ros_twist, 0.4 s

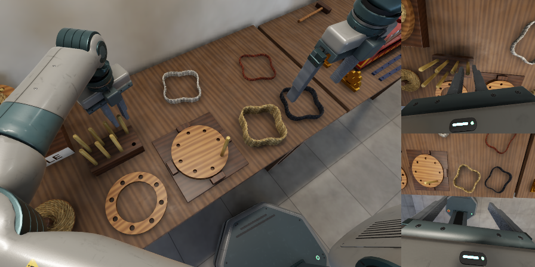R 439 -57 302, 0 0 -100, 0 -100 0, 128. L 661 402 133, 0 0 -100, 34 -94 0, 26. Base. Camera 267 362 701, 39 -24 -89, -45 -89 5

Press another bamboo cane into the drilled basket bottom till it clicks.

right_twist: {linear: {x: 0.000, y: 0.000, z: 0.000}, angular: {x: 0.00, y: 0.00, z: 0.00}}
right_gripper: {position: 0.128}
left_twist: {linear: {x: -0.001, y: -0.001, z: -0.001}, angular: {x: 0.00, y: 0.01, z: 0.00}}
left_gripper: {position: 0.000}
cmd_vel: {linear: {x: 0.000, y: 0.000}, angular: {z: 0.000}}
